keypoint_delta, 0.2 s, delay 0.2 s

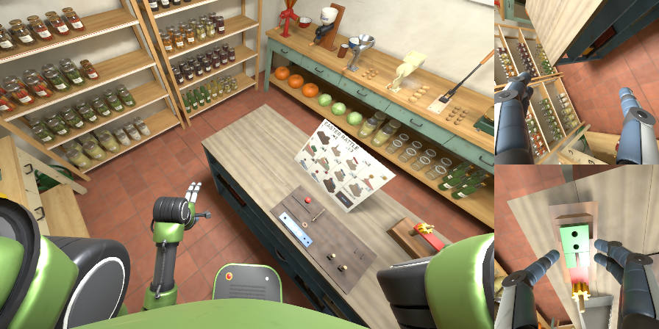R 848 817 102, -2 100 -2, -85 -3 -52, 52, tips 0 -35 145, 12 34 147, -12 34 146. L -204 717 281, 4 72 69, -4 70 -72, 126, tips 0 75 145, 12 -74 147, -12 -74 147. Base. Camera 988, 0 84 54, 100 0 0

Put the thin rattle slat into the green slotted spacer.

R493498503479499490518500511t500512500i500488500m500488500 Li500500500m500500500 B500500500
